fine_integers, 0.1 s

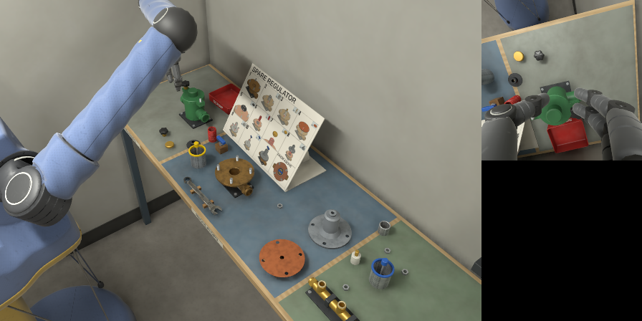R 803 110 187, -1 0 -100, 46 89 0, 43, tips 0 -33 176, 15 32 178, -15 32 178. Base. Camera -140 -1196 1233, 51 52 -68, 70 -72 -2
80297,11008,18673,-7456,-30453,6,4256,0,-3341,17620,1517,3157,17795,-1517,3172,17798,0,0,0

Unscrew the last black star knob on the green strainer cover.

82983,11840,19727,-12845,-28712,11,4291,0,-3335,17634,1517,3206,17790,-1517,3227,17790,-3,-6,-4
